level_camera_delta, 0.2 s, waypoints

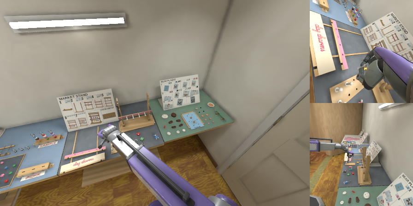R -356 794 471, 1 100 7, -84 -3 54, 0, tips 17 38 104, 19 54 103, 7 32 73, -8 28 66, -17 30 58. Base. Camera 877, 0 67 74, 100 0 0

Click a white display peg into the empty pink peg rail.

R445498482492498502500t501506497i501495497m500500498r500500498l501501500 B500500500
